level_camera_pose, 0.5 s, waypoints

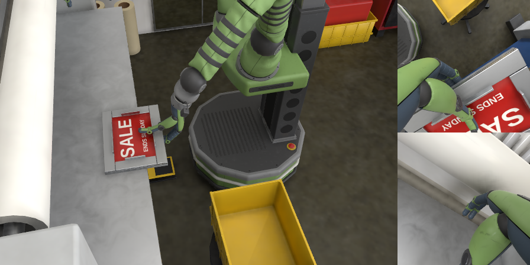R -375 750 1236, 0 100 0, -98 0 -21, 118, tips 15 -28 141, 23 110 144, 6 110 144. L -168 990 837, -88 45 -13, -45 -89 -7, 42, tips 15 -12 146, 23 -69 144, 6 -69 144. Camera 1930, 0 76 65, 100 1 0
R406687559500600500402500479118t500500500i500500500m500500500 L458747459412545487455411493042t500500500i500500500m500500500

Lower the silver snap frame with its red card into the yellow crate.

L457747459412545486455411493034t499501500i500510500m500510500
